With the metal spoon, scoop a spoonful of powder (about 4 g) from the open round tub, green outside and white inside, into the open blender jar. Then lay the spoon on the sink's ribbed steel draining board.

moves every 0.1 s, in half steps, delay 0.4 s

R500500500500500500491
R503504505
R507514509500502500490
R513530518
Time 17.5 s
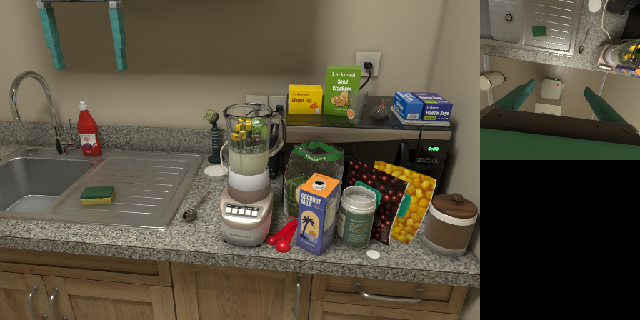C525 R418540441500600500599500487128e335516422

R524546530500502500491
R532562541500502498500
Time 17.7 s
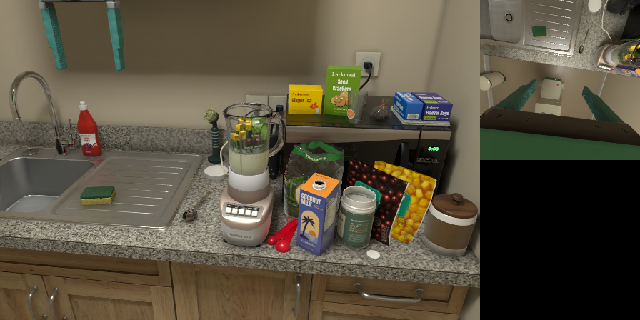C525 R418541441500600500599500487119e335516422

R537572548500504498491
R539578552e521540536
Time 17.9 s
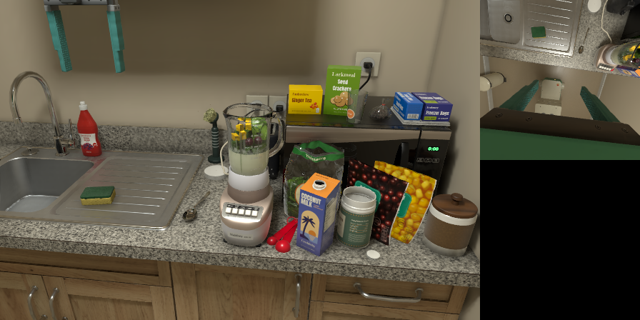C525 R419543443500600500599500486109e336517423

R540578553502504498491e521540532
R539578552e523542532
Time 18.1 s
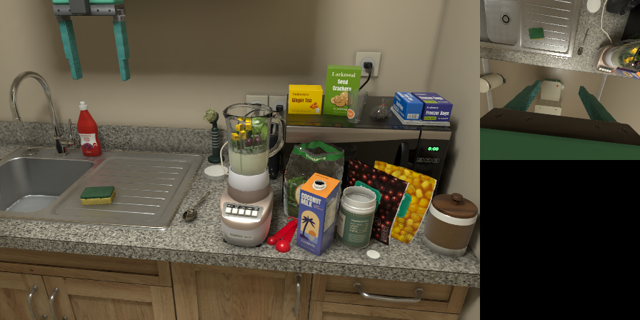C525 R422548447500600500599500485100e337519426

R539580552500502498492e527546533
R539578552500504498500e529546533
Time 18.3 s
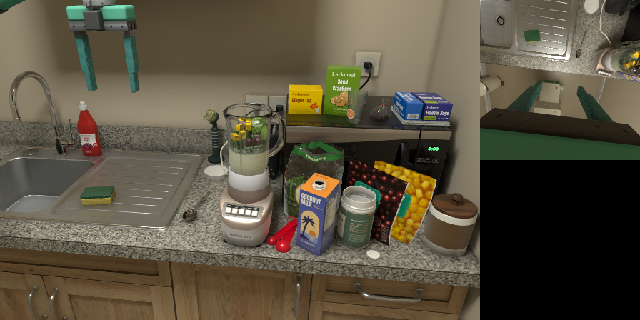C525 R426557452501600500599499484091e339524430

R539578552502504498490e530544531
R541578551e534544527
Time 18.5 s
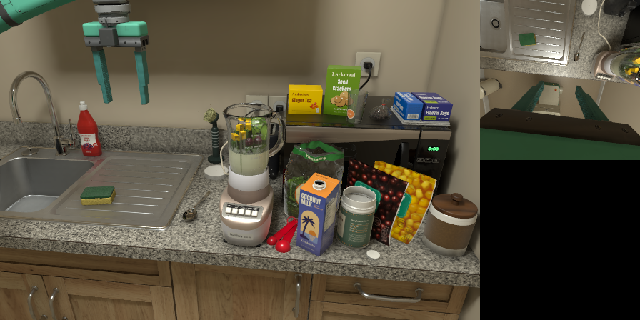C525 R430565458501600500598499483082e342528434

R540578553502502500488e536544528
R540576553502504500500e538542526
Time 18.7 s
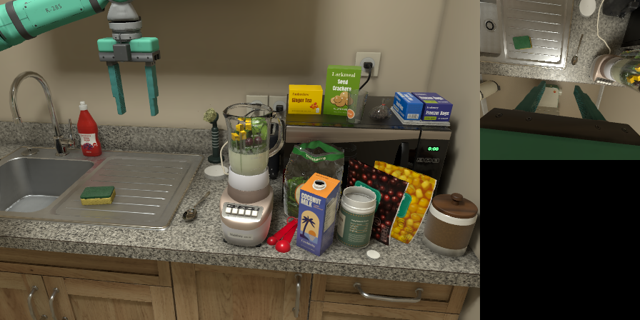C525 R434574463501600500598499482074e345533437

R540576553500504498487e539542524
R540576553500504500500
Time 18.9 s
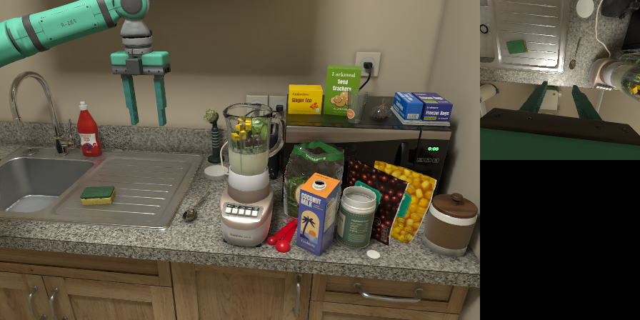C525 R439583469501600500598499480064e348538441

R540576555502504500491
R540576553502504500500
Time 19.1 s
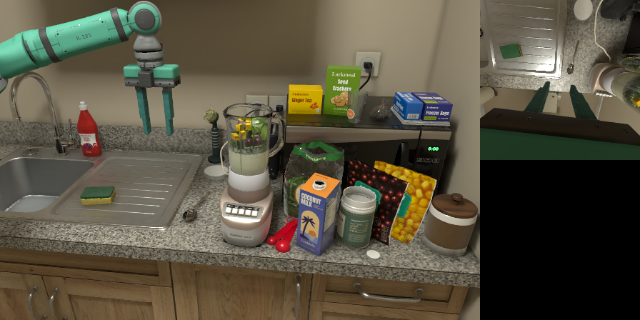C525 R443591475501600500598499479052e353543444

R540576555502504500500e550540516
R542576555502504500500e554536514
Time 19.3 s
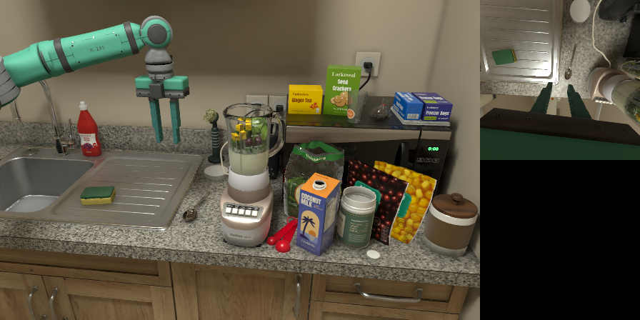C525 R448600481501600499598499478039e357548447

R542576553502504500500e557538513
R540576553502504500500e557542509
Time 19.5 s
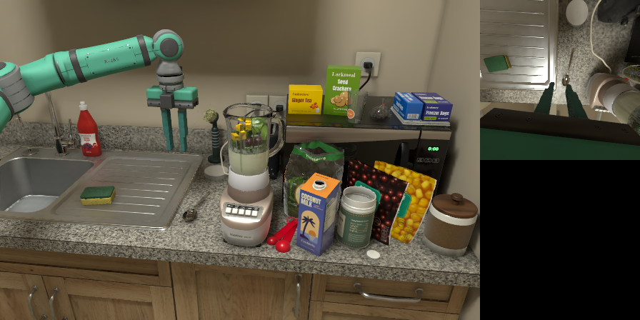C525 R452608486500600499597499476030e363553449

R539576552502504500500e558544507
R533574548502504498500e554540504
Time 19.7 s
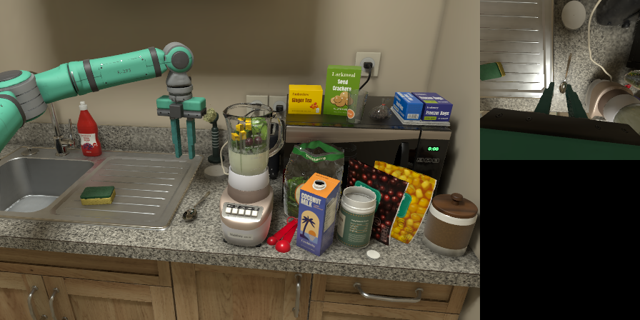C525 R457617492500600499597500475030e368558451

R530568539502504498500
R520554527
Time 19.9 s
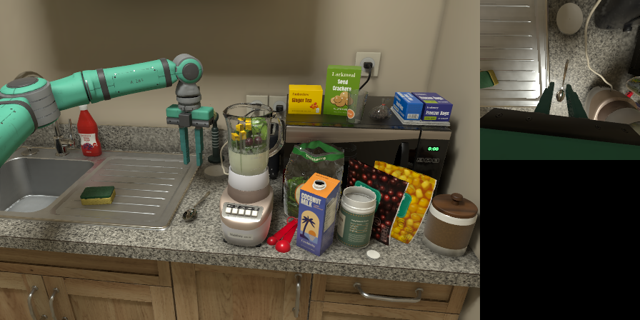C525 R461625498500600499596500473030e375562452

R512536514
R503518507
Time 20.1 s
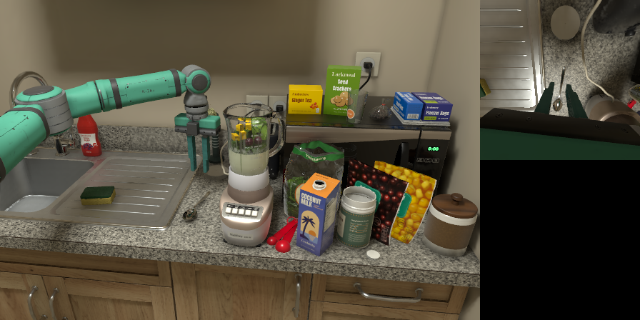C525 R465634503499600499596501472030e382567453

R502506502
hold
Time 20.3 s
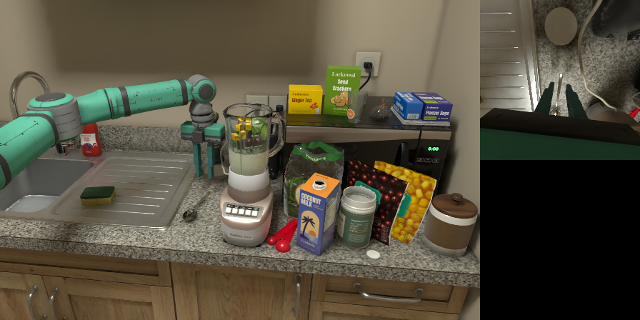C525 R468641507500600499596500470030e387571453

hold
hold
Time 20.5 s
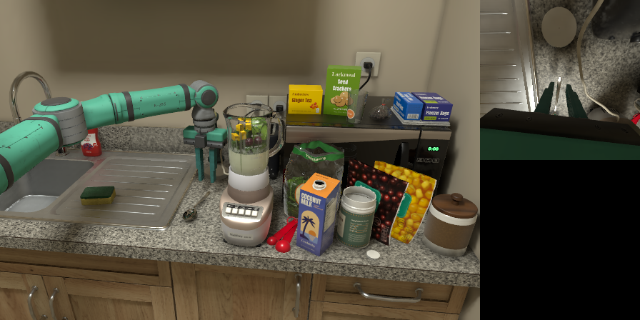C525 R469644508500600500596500470030e389574453

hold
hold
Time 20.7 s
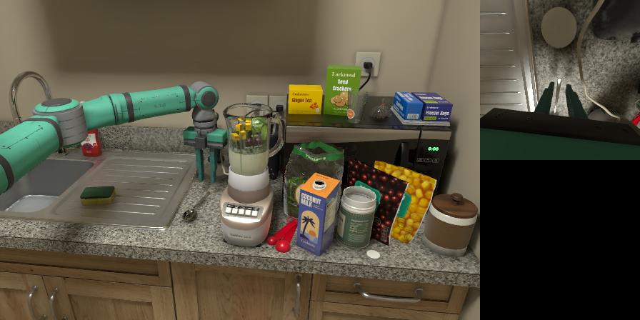C525 R469645508500600500596500470030e390574453

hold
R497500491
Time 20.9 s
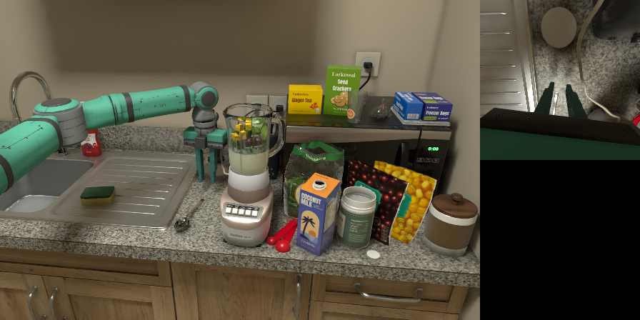C525 R469645508500600500596500470030e389574453

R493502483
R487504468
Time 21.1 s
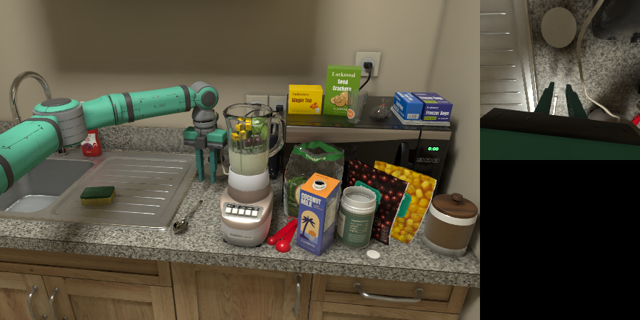C525 R469645508500600500596500470030e389574453

R483506455e456498499
R481512451e456500499
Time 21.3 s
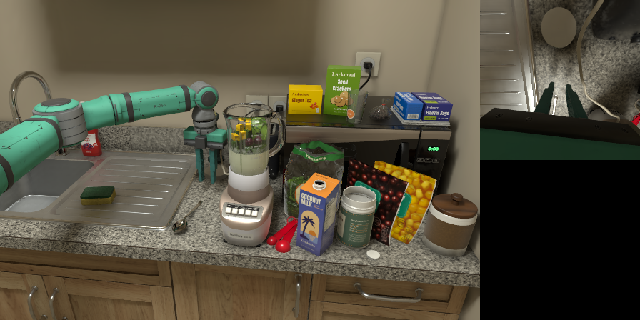C525 R469645508500600500596500470030e389574453

R482520457e462510498
R488534474e478518499
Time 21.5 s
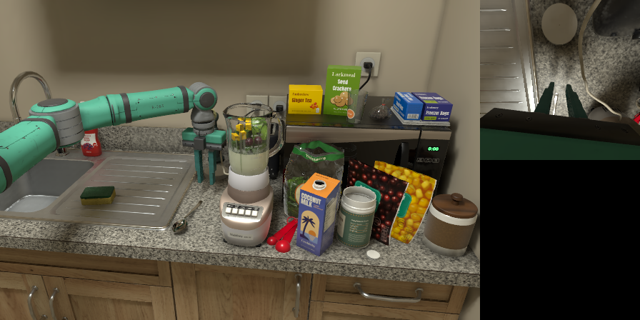C525 R468645506500600500596500471030e387574453

R496542489
R500538498
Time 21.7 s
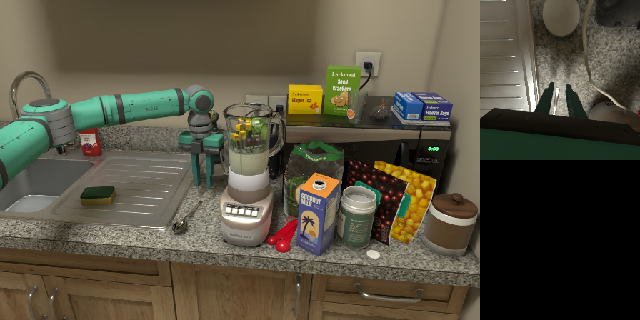C525 R466646500500600501596500470030e382574453

R502530500
R500522500
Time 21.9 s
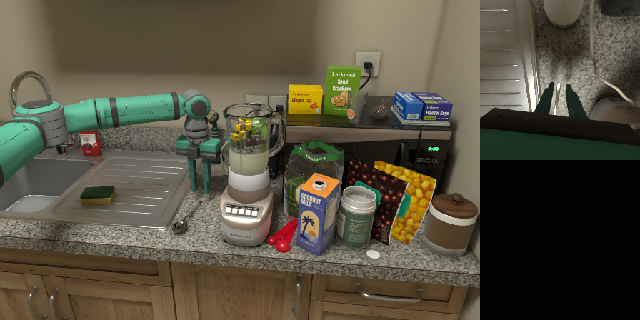C525 R464648496500600501596500470030e378575453

R500512500
hold
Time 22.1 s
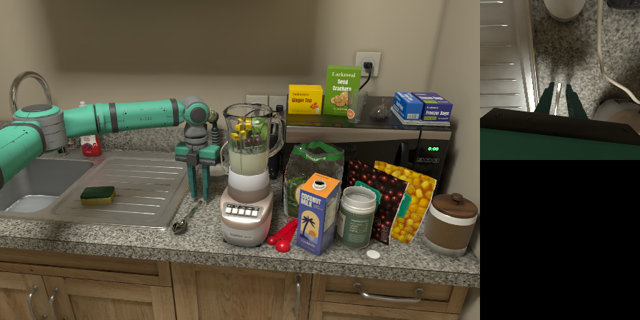C525 R464653496500600500596500471030e377578453

R500502500
hold
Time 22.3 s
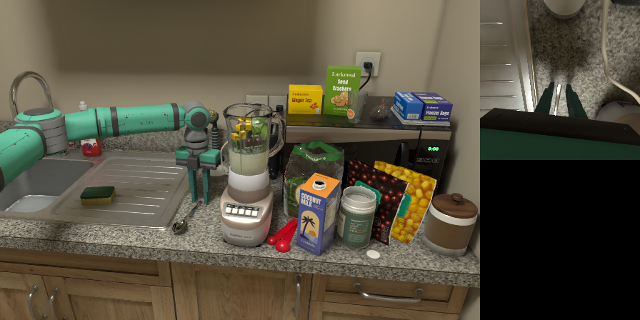C525 R464656496500600500596500470030e377580453

hold
R498498498
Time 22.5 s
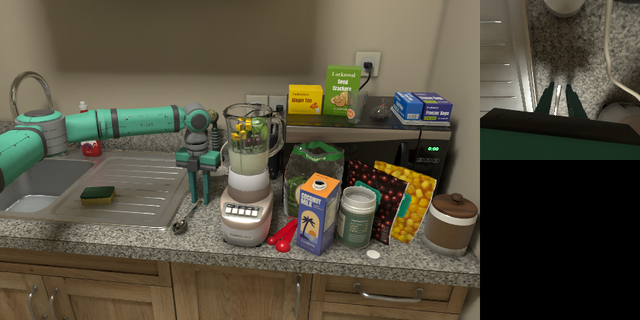C525 R464657496500600500596500470030e377581453

R497496493
R495498491
R498504490
hold
R498502498
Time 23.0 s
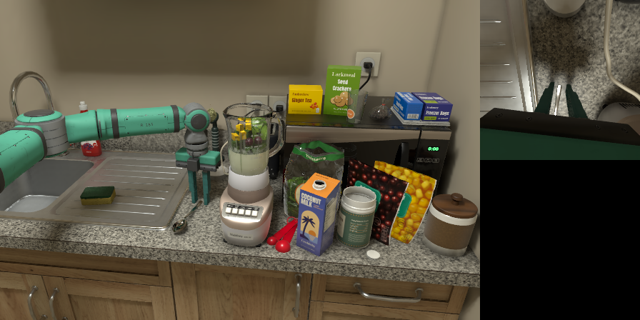C525 R464657495500600500596500470030e377581453

hold
hold
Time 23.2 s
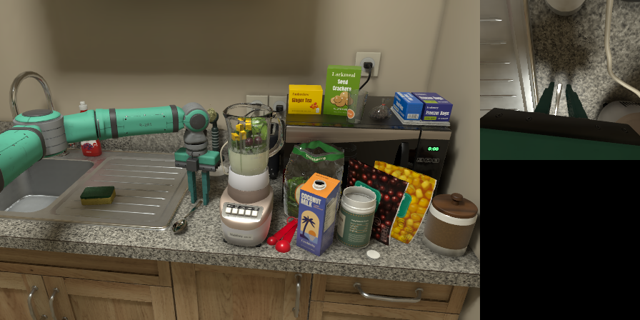C525 R463657494500600500596500470030e376581453

R500502498500500500470
hold
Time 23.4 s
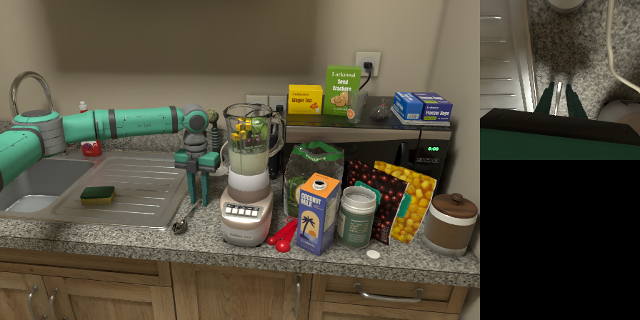C525 R463657494500600500596500470030e376581453

hold
R500502500
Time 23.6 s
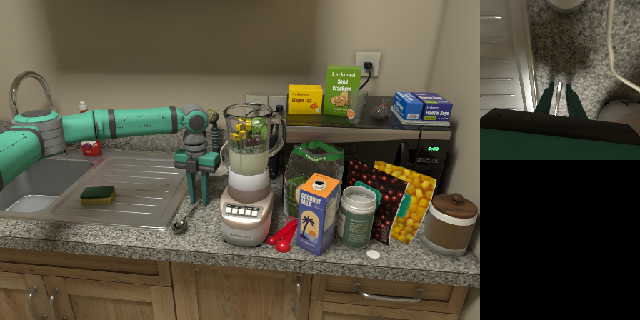C525 R463657494500600500596500471030e375581453

hold
R500496500
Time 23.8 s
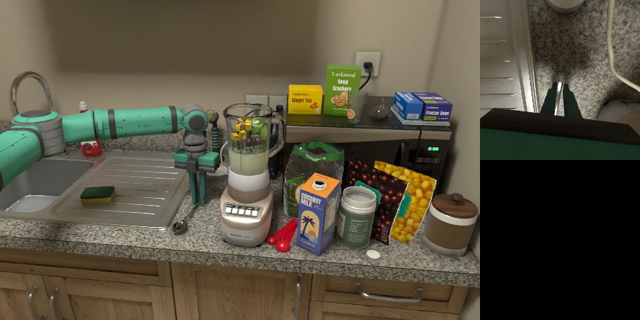C525 R463657493500600501596500471012e375581453

R500486500
R498460498e498472502
R497434495e494458501
R496412489500498500500e488450500
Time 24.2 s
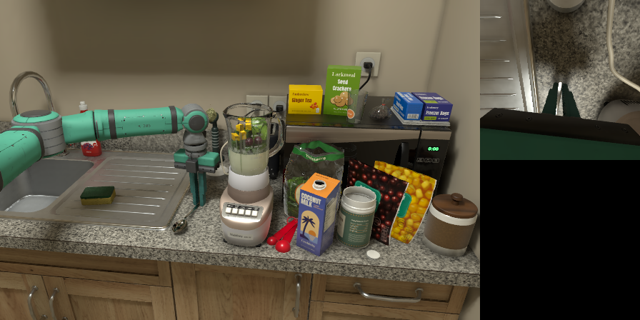C525 R463657493500600500596500471012e375581453

R495400483502496498500e484446498
R493394479504496499500e483442495
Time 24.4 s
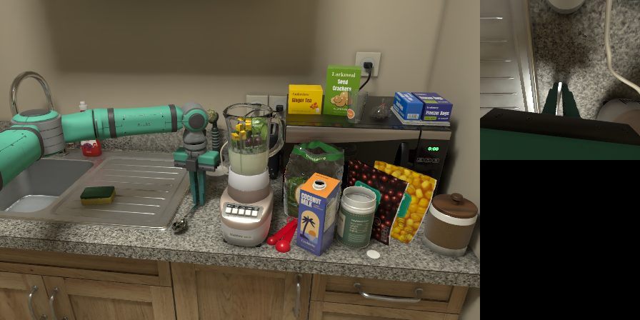C525 R463655493500600500596500471012e375580453

R495392477504496499500e487440494
R499394478504496499500e493440493
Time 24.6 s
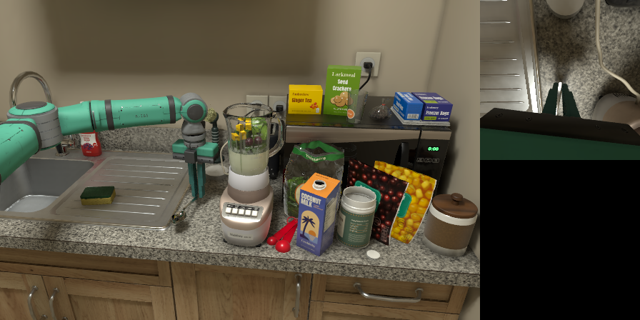C525 R463647493500600501596500471012e374576453

R504394476504496499500e497440491
R506396475504494499500e502440490
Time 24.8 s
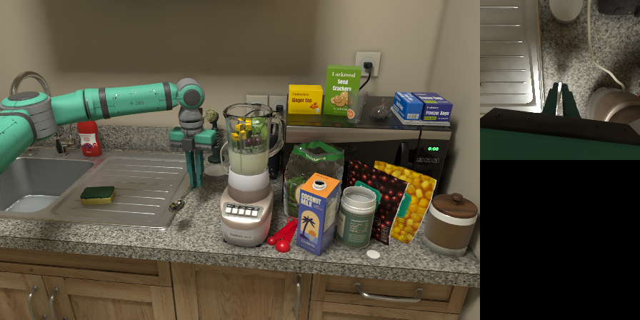C525 R462635491501600503596500472012e372570453

R510396473506494499500e506438489
R516396474506496499500e512438488
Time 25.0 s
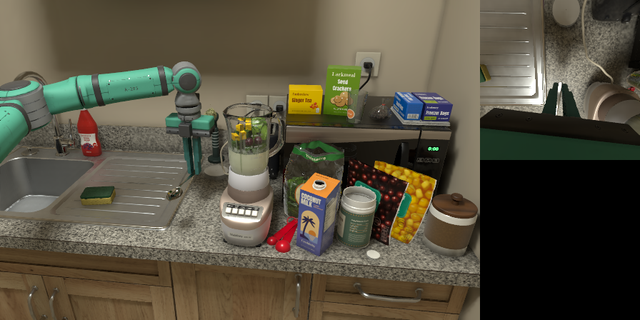C525 R462624488502600505597500474012e370563452

R522396475506496499500e521438485
R528400476509494497500e527438484
